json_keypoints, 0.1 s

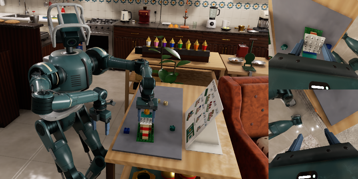R 354 -129 86, 1 0 -100, 100 0 1, 75. L 535 33 135, 0 0 -100, -89 -45 0, 63. Base. Camera 1086 -1015 811, -48 79 -39, 85 53 3
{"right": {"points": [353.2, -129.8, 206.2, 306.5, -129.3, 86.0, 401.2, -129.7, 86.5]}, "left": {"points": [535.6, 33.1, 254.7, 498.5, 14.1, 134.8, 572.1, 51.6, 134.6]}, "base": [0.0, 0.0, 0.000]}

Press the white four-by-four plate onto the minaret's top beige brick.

{"right": {"points": [353.2, -129.6, 206.2, 306.5, -129.3, 85.9, 401.2, -129.6, 86.4]}, "left": {"points": [537.1, 34.7, 248.9, 504.6, 18.2, 129.0, 568.9, 50.9, 128.8]}}
